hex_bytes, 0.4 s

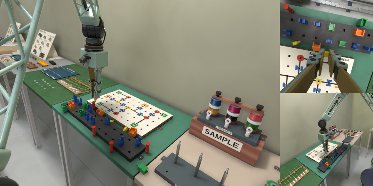R -213 429 851, -1 100 -1, -77 0 63, 13. Base. Camera 530, 3 43 90, 100 -7 0

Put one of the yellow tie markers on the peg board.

38879E80C8027FD85FFFF800800800
